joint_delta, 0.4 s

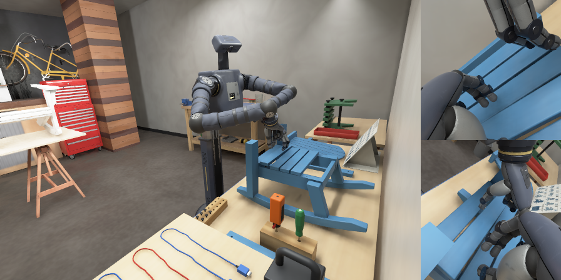R joints 48 48 -45 94 98 -87 -66, 485 -215 318, 0 0 -100, -19 98 0, 17, tips 15 31 124, 24 63 125, 6 63 125, -10 40 66, -22 39 60. L joints 77 4 -104 101 36 -88 107, 464 -87 262, 3 0 -100, -100 -2 -3, 52, tips 15 -13 125, 24 -80 125, 6 -80 126, -10 -40 66, -21 -39 59. Torso joints 801. Base. Camera 915 -1109 664, -65 70 -30, 75 66 -7

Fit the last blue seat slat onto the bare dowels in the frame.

R458536516560455592639541t500480500i500520500m500520500r500500500l500500500 L570547559581574453477499t500500500i500500500m500500500r500500500l501500500 B500500500
